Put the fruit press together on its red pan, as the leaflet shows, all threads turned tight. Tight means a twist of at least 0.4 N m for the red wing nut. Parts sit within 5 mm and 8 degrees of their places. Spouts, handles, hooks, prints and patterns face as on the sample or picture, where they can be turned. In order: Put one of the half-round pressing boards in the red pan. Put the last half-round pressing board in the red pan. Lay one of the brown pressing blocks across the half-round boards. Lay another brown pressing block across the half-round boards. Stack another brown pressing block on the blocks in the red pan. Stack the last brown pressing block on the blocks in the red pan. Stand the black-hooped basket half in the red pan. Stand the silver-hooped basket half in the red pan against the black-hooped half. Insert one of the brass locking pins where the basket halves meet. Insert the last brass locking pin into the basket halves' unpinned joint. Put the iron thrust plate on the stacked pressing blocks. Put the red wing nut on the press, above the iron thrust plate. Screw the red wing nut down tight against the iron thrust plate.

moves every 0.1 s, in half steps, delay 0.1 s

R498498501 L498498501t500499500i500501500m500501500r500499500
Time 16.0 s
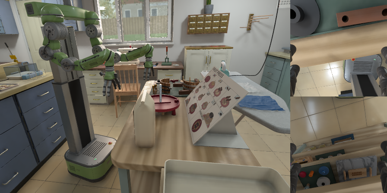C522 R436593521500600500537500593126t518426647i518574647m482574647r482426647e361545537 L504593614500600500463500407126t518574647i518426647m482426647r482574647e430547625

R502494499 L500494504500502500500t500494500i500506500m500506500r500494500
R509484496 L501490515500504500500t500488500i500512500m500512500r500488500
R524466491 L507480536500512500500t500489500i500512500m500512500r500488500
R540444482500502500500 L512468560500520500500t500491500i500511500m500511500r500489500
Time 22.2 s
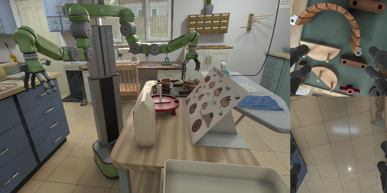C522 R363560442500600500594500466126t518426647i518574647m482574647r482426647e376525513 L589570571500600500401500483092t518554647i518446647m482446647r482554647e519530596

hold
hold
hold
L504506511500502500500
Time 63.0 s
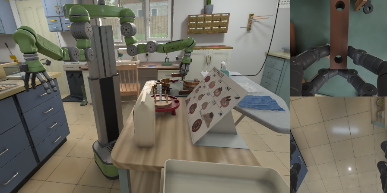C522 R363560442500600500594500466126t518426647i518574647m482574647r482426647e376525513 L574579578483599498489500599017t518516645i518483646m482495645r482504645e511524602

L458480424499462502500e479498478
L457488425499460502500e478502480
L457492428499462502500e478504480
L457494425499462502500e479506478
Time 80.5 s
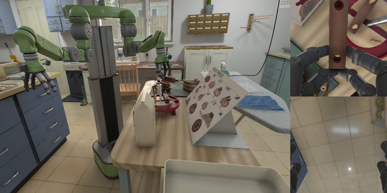C522 R362560442500600500594500466126t518426647i518574647m482574647r482426647e376526513 L526566507510598484416500446017t518515646i518481646m482494645r482504646e483522582

L455472460498538499500
L455482460499538502500
L458504462499536502500
L462532465499534502500
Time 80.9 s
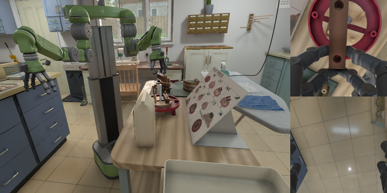C522 R362560442500600500594500466126t518426647i518574647m482574647r482426647e376526513 L516560497506598482404501471017t518515646i518481646m482494645r482504646e482518577

L473554476497528500500
L486564486497520500500
L494562498498512499500
L499548502498508499500
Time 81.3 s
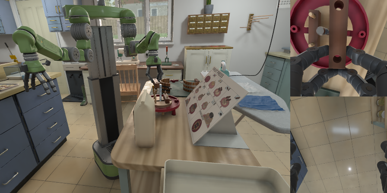C522 R362560441500600500594500466126t518426647i518574647m482574647r482426647e376525513 L510570491502598481400500491017t518515646i518481646m482494645r482504646e481523574

L499532504
L500518503499502502500
L500508503
hold
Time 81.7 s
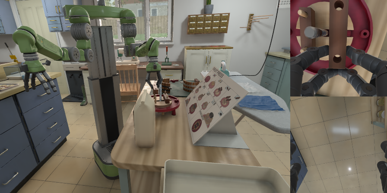C522 R362560442500600500594500466126t518426647i518574647m482574647r482426647e376525513 L510578491501598481400500495017t518515646i518481646m482494645r482504646e481527574

hold
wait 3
L501498506
hold
hold
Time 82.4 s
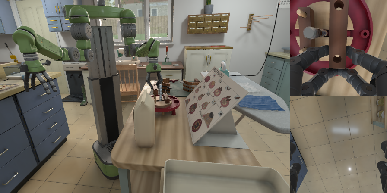C522 R362560442500600500594500466126t518426647i518574647m482574647r482426647e376525513 L510578491501598480400500495017t518515646i518481646m482494645r482504646e481527575

hold
L499504504498500499500
L498508503
L498510503
L498506503
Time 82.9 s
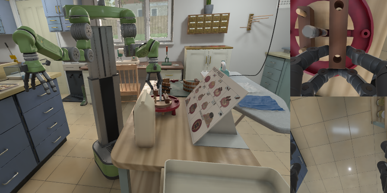C522 R362560442500600500594500466126t518426647i518574647m482574647r482426647e376525513 L510579491501598480400500495017t518515646i518481646m482494645r482504646e480528575

L499506504
L500508503
L500510503
L500512503
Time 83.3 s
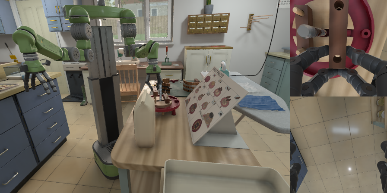C522 R362560442500600500594500466126t518426647i518574647m482574647r482426647e376525513 L510581491501598480400500495017t518515646i518481646m482494645r482504646e480529575

L500516503
L502520504
L500522503
L499522504
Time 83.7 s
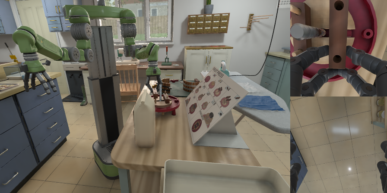C522 R362560442500600500594500466126t518426647i518574647m482574647r482426647e376525513 L510584491501598480400500495017t518515646i518481646m482494645r482504646e480530575

L499522504
L500522503
L500522503498500499500
L500522503t500474486i500541475
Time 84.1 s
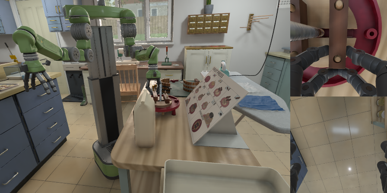C522 R362560442500600500594500466126t518426647i518574647m482574647r482426647e376525513 L510589491501598480400500495017t518515646i518481646m482494645r482504646e480532576

L499516504
L500510503
hold
hold
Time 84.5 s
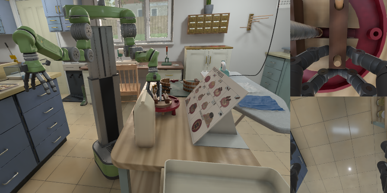C522 R362560442500600500594500466126t518426647i518574647m482574647r482426647e376525513 L510593491502598480400501495017t518515646i518481646m482494645r482504646e480534576

hold
Lt500486494i500523490m500520489r500479488
Lt500501500i500501500m500501500r500499500
Li500499500m500499500r500501500
Lt500501500i500498500m500499500r500501500
Lt500501499m500499499r500501499
Lt500502499i500498499m500498499r500502499
Lt500509500i500492500m500487500r500512500
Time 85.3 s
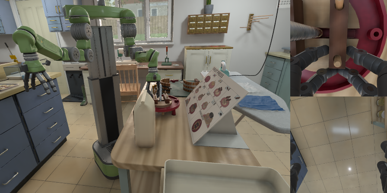C522 R362560442500600500594500466126t518426647i518574647m482574647r482426647e376525513 L510593491502598479400501495023t518518646i518479646m482492646r482506647e480534576

Lt500509501i500491500m500485501r500517500
Lt500506501i500494501m500487501
Lt500500501i500499500r500510500
Lt500498500i500503500
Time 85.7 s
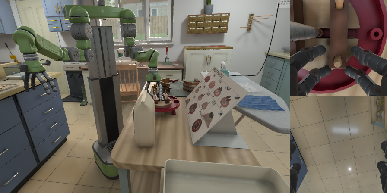C522 R362560442500600500594500466126t518426647i518574647m482574647r482426647e376525513 L510593491502598479400501495039t518526647i518471646m482479646r482520646e480534576

Li500504500
Lm500499500
Li500502500
hold
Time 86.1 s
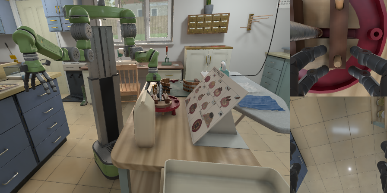C522 R362560442500600500594500466126t518426647i518574647m482574647r482426647e376525513 L510593491502598479400501495034t518524647i518475647m482476646r482525646e480534576

L502494504
L501482506
L504460508502504501500
L512434514502508501500
L528420529504514501500t500506500i500495500m500494500r500506500
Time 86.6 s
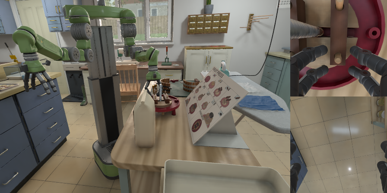C522 R362560442500600500594500466126t518426647i518574647m482574647r482426647e376525513 L510589492501598480400501496033t518524647i518475647m482476646r482525646e480532576

L544422550507522501500t500512500i500489500m500488500r500511500
Re500498497 L559436567510528500500t500516500i500484500m500484500r500516500e527484511
L571458581511530499500t500517500i500482500m500482500r500518500e532494515
L577482586511532499500t500518500i500481500m500481500r500519500e532498518
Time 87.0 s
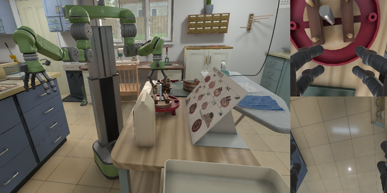C522 R362560442500600500594500466126t518426647i518574647m482574647r482426647e376525513 L518574500499599484400501510053t518535647i518466647m482466647r482534647e484526578

L579496587512532497500t500518500i500481500m500481500r500519500e531496519
L579506587512534497500t500518500i500481500m500481500r500519500e531504519
L579510587512534497500t500513500i500486500m500486500r500514500
L576514588511532496500
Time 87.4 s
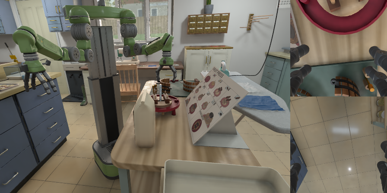C522 R363560442500600500594500466126t518426647i518574647m482574647r482426647e376525513 L534573518498600492405501533098t519558647i518443647m482443647r482557647e489527583

L576514588511532493500
L576514588511532493500
L578512589511532493500
L577514586511532493500
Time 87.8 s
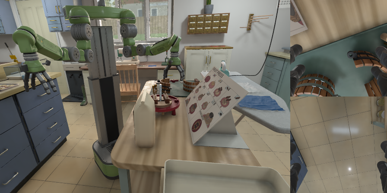C522 R362560442500600500594500466126t518426647i518574647m482574647r482426647e376525513 L550575535500600499416500554113t519565647i518435647m482435647r482565647e495529588

L576514585509532492500
L577514586509534492500
L576512588507534491500
L574512587507532491500
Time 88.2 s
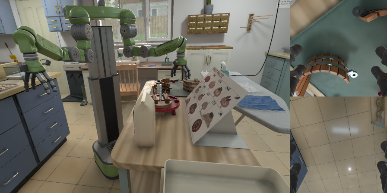C522 R363560442500600500594500466126t518426647i518574647m482574647r482426647e376525513 L568579555506600506433500574114t519565647i518435647m482435647r482565647e502534593

L574512587507532491500
L576512585506534489500
L576514585504534488500
L574514587504532488500
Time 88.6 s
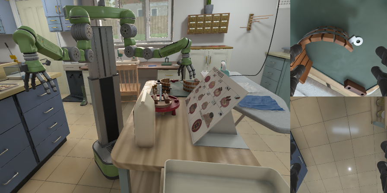C522 R363560442500600500594500466126t518426647i518574647m482574647r482426647e376525513 L582581571512599508450500586114t519565647i518435647m482435647r482565647e506538597

L576514588504532488500
L574514587504532488500
L576514585503534487500
L576514585503534487500
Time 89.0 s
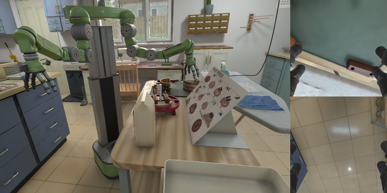C522 R363560442500600500594500466126t518426647i518574647m482574647r482426647e376525513 L598584589521598506471500596114t519565647i518435647m482435647r482565647e512541604

L574516584503532487500
L568520579501530486500
L561524571500526487500
L548526556500520490500
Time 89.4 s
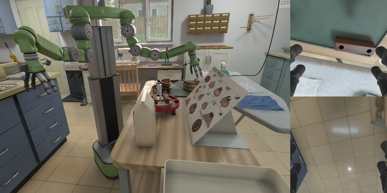C522 R363560442500600500594500466126t518426647i518574647m482574647r482426647e376525513 L613588606529596502494500600114t519565647i518435647m482435647r482565647e519542612

L535526540501514493500
L520522523501508496500
L510516510
hold
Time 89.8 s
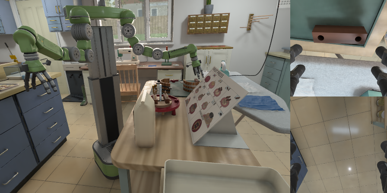C522 R363560442500600500594500466126t518426647i518574647m482574647r482426647e376525513 L621594615533594499505500600114t519565647i518435647m482435647r482565647e524541616

L498502499498500499500
hold
hold
hold
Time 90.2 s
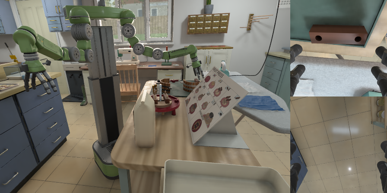C522 R363560442500600500594500466126t518426647i518574647m482574647r482426647e376525513 L622595615534594498505500600114t519565647i518435647m482435647r482565647e524542617

hold
L496500499
hold
L496498499
hold
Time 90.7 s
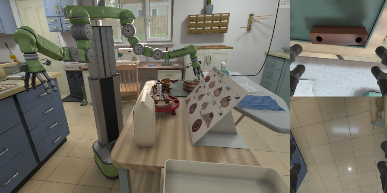C522 R363560442500600500594500466126t518426647i518574647m482574647r482426647e376525513 L622595615534594498505500600114t519565647i518435647m482435647r482565647e523542617

hold
hold
L497512500e500490497
L497526500e500492497
L497538500
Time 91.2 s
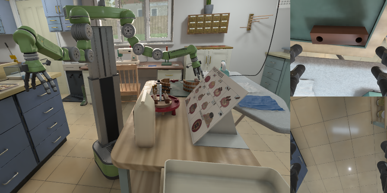C522 R363560442500600500594500466126t518426647i518574647m482574647r482426647e376525513 L622596614534594498505500600114t519565647i518435647m482435647r482565647e523541616

L499542502
L499532502
L499520502
L499508502
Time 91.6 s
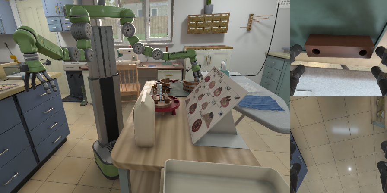C522 R363560442500600500594500466126t518426647i518574647m482574647r482426647e376525513 L622604614534594498505500600114t519565647i518435647m482435647r482565647e523542616

hold
hold
hold
hold
Lt500497500i500501500m500502500r500498500
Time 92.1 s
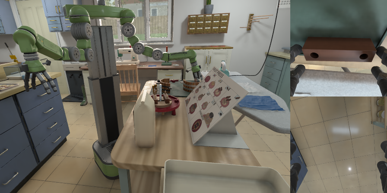C522 R363560442500600500594500466126t518426647i518574647m482574647r482426647e376525513 L622605614534594498505500600114t519565647i518435647m482435647r482565647e523543616

Lt500491500i500507500m500507500r500493500
Lt500488500i500511500m500511500r500489500
Lt500490500i500510500m500511500r500489500
Lt500494500i500510500m500511500r500489500
Lt500507500i500498500m500511500r500489500
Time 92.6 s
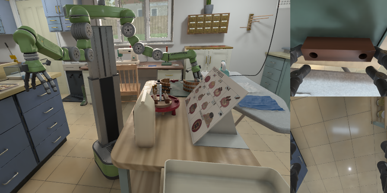C522 R363560442500600500594500466126t518426647i518574647m482574647r482426647e376525513 L622605614534594498505500600097t519556647i518442647m482446647r482554647e523543616

Lm500511500r500489500
Lm500511500r500489500
Lt500493500i500507501m500504500r500496500
Lt500480500i500523500m500516498r500483498
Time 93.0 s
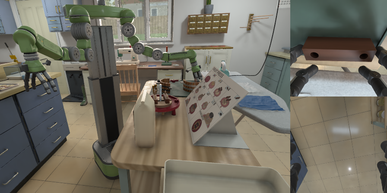C522 R363560442500600500594500466126t518426647i518574647m482574647r482426647e376525513 L622605614534594498505500600105t519562647i518441647m482459647r482541647e523542616

Lt500491500i500503500m500504500r500496500
Lt500492500i500507500m500506499r500494499
Lt500483500i500523500m500514497r500486497
Lt500475499i500539498m500527492r500473492
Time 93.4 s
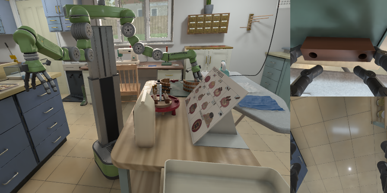C522 R363560442500600500594500466126t518426647i518574647m482574647r482426647e376525513 L622605614534594498505500600097t519555647i518442647m482467646r482533646e523543616

Lt500473498i500541496m500526491r500474491
Lt500468496i500547493m500522492r500478492
Lm500511497r500489497
Li500545494m500505500r500495500
